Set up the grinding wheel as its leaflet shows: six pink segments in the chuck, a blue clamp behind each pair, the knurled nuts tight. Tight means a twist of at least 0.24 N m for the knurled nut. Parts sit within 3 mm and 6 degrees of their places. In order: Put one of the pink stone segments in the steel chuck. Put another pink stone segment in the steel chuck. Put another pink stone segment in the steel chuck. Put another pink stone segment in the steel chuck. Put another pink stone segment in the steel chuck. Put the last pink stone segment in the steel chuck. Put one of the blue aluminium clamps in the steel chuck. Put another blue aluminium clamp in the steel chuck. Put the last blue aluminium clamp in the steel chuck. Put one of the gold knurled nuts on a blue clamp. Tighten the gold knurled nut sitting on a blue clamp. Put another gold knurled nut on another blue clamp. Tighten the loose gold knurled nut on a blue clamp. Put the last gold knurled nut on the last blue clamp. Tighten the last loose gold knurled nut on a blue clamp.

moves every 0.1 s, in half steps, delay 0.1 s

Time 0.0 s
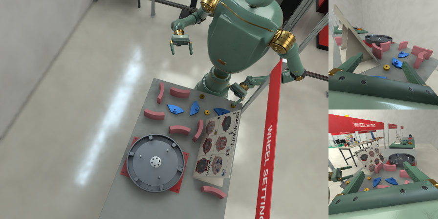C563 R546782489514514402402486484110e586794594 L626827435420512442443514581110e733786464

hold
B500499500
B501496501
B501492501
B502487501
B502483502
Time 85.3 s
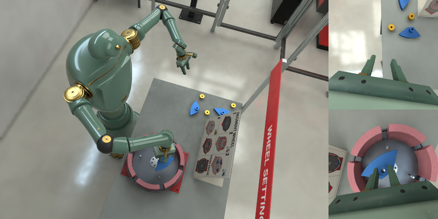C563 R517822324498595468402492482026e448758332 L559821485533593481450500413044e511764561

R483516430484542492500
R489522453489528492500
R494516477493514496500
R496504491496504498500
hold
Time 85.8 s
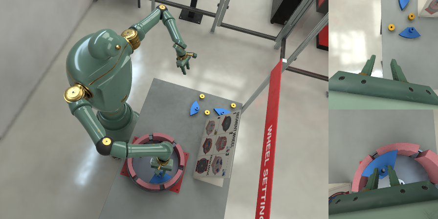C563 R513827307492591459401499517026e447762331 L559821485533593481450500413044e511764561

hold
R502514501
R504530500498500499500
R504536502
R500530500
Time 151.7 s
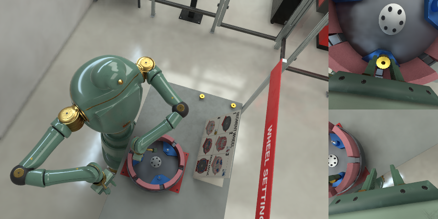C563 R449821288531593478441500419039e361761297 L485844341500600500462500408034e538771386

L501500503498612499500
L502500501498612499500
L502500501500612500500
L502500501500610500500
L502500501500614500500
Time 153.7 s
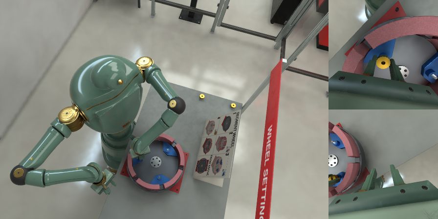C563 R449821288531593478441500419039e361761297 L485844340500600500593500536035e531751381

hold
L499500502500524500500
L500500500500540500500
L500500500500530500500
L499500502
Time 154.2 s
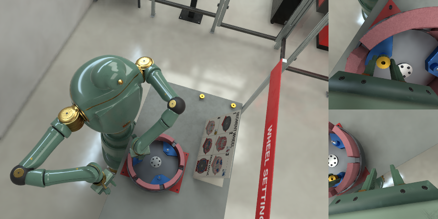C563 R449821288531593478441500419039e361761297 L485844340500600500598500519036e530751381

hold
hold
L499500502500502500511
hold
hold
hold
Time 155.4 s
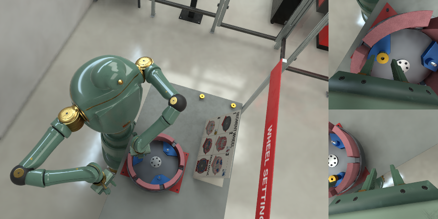C563 R449821288531593478441500419039e361761297 L486836341500600500598500520046e531746382

L557438542498454495500
L575462554497438494500
L586488560498432492500
L589504563496428491500
L589512563493428492500
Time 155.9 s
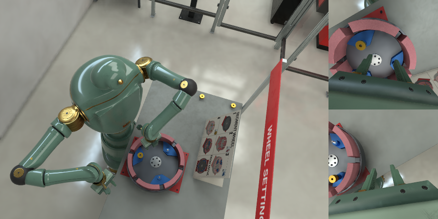C563 R449821288531593478441500419039e361761297 L505825354507600499575496566060e543734397

L589516563493428492500
L589516563493428492500
L588514561490430493500
L587516562489430492500
L589516563489428492500e545538594
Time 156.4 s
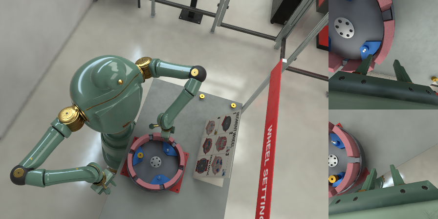C563 R449821288531593478441500419039e361761297 L529829371515599497516500599060e556734418

L587514562486430492500e547562611
L588516561484430492500e535568612
L589516563484428492500e519552608
L590516564484428492500e507542601
L590514562481430492500e499540599
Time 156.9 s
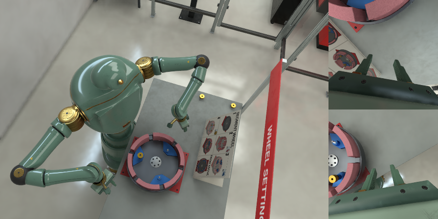C563 R449821288531593478441500419039e361761297 L553833388523597496451515586060e566748447

L590514562481432492500e488546598
L590516564479432493500e482544593
L590516564477430492500
L587514562477432492500
L589514563476432494500
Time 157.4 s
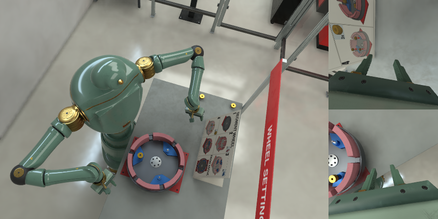C563 R449821288531593478441500419039e361761297 L577837405532595495411532534060e563759473

L590514562474434493500
L588514561474434493500
L588514561472434494500
L590514560471434496500
L591514555469436495500
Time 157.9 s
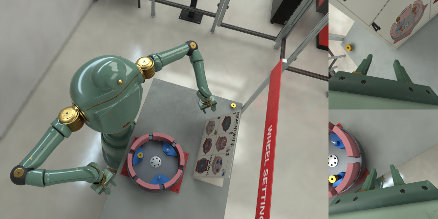C563 R449821288531593478441500419039e361761297 L602841422540592494413536466060e556764487

L593514554467436494500
L593514552467436494500
L593514550466436495500
L597512543464438495500e520498472
L594512537466442495500e523502460
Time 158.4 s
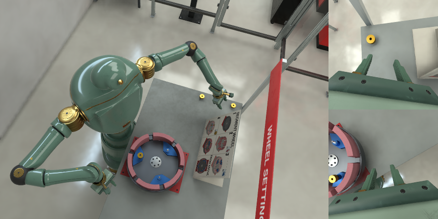C563 R449821288531593478441500419039e361761297 L628845436547588493453518413060e556766488

L581508527471452496500e520506463
L560508519478464495500
L533502506488480496500
hold
hold
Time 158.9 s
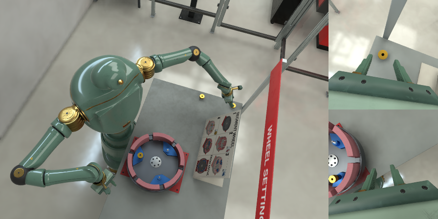C563 R449821288531593478441500419039e361761297 L644847442552585493486500401060e560767479

L500500500500500500500
hold
hold
L507516499
L514534499
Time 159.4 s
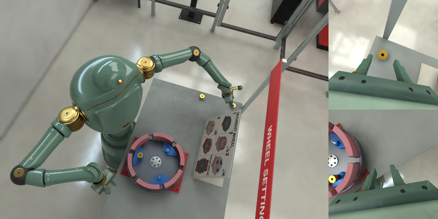C563 R449821288531593478441500419039e361761297 L644848442552585493486500401060e560767479

L517546498
L519548499
L517540498
L514530499
L507518499
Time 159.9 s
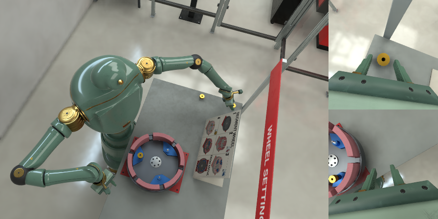C563 R449821288531593478441500419039e361761297 L649860441552585493486500401060e563773469

hold
hold
L499498502500500500460
L500498500500500500460
L500500500500500500461
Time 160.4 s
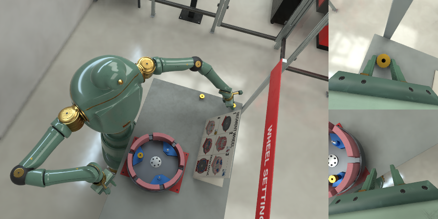C563 R449821288531593478441500419039e361761297 L650861441552585493486500401035e564776467

hold
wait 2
L497472501
L493442501
L472422501500502500500
L447420501500504500500
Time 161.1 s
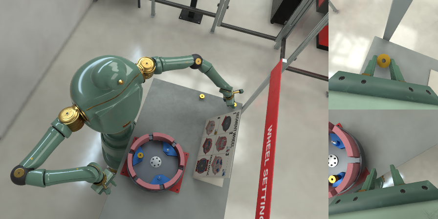C563 R449821288531593478441500419039e361761297 L649855441552585493486500401035e563772470

L425434501500504500500
L408454498500506500500
L399470494500506500500
L397480485499506502500
L398486470499506502500
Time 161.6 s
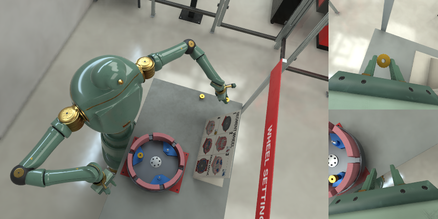C563 R449821288531593478441500419039e361761297 L628840441553585491482501402035e552766493

L401486456499508502500
L409488445501508503500
L415488434501508503500
L422488426499506502500
L426488422500506500500
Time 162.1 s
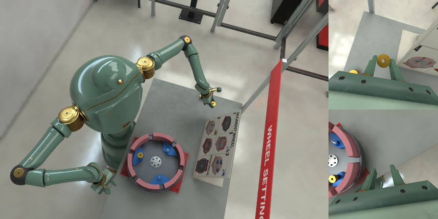C563 R449821288531593478441500419039e361761297 L602837428551585487475501403035e548766498

L431486418500508500500
L433486414499508502500e546486436
L437488414499506502500
L439486415500506500500
L437488414500506500500
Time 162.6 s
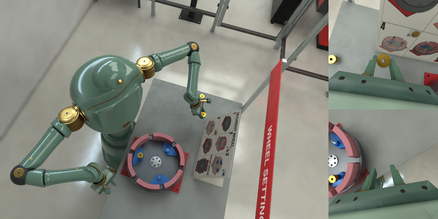C563 R449821288531593478441500419039e361761297 L584833405550585484469500405035e559763482

L437486414500506500500
L437488414499508502500e525482393
L437488414499508502500e517482391
L439486415500506500500
L437486414500506500500
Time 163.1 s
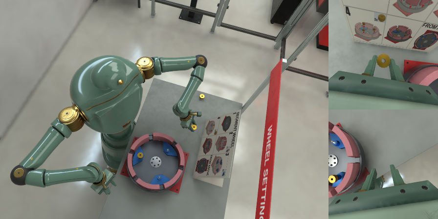C563 R449821288530593478441500419039e361761297 L566830381549585481464500407035e567759454

L437486414500506500500
L439486415499506502500
L437486414499508502500e475490398
L437486414498508499500e466476398
L437486414498506499500e461478404
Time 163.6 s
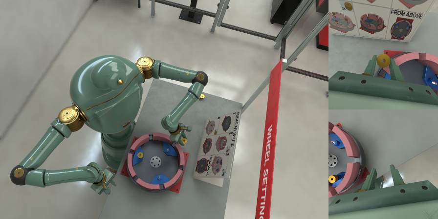C563 R449821288530593478441500419039e361761297 L549827357547586479459501409035e564757424

L437486414498506499500e455490410
L439486415498508499500e454496421
L439486415499508502500
L439488415499506502500
L440492418498506499500
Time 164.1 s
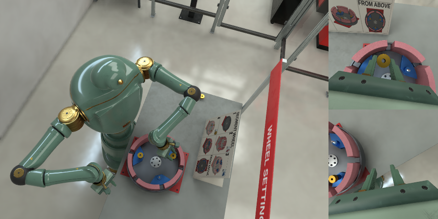C563 R449821288530593478441500419039e361761297 L532823333546585476453500412035e551755399

L442502421498506499500
L448516427498506499500e440516447
L459536442498506499500e441520453
L470552459e456532467
L485556478e474542481
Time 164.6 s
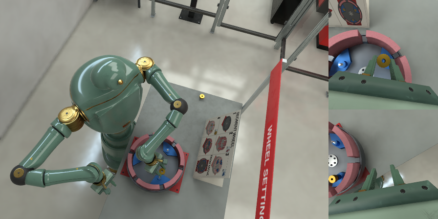C563 R449821288531593478441500419039e361761297 L517827312545585474449501414035e533758382

L496552491497502501500e491538495
L503532499
hold
hold
hold
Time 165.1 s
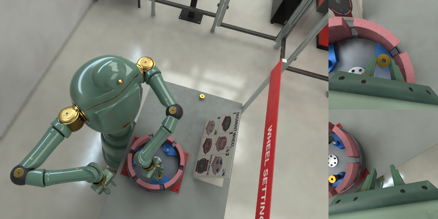C563 R449821288531593478441500419039e361761297 L515838309545585472448499415035e529766379

L502508501501500498500
L504516502
L502518501501500498500
L502516501
L499510502
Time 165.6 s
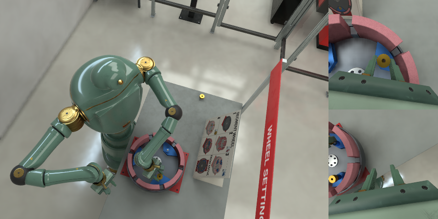C563 R449821288531593478441500419039e361761297 L515841309546585473448501415035e529768379

hold
hold
L500500500500500500511
hold
hold
hold
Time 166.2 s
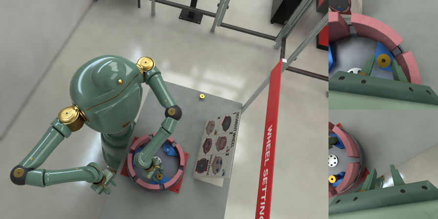C563 R449821288531593478441500419039e361761297 L515842309546585473448501415046e528769379

L501498503501500503500
L501498503509500516500
L500500500518500530500
L500502500526500541500
L499504502529500547500
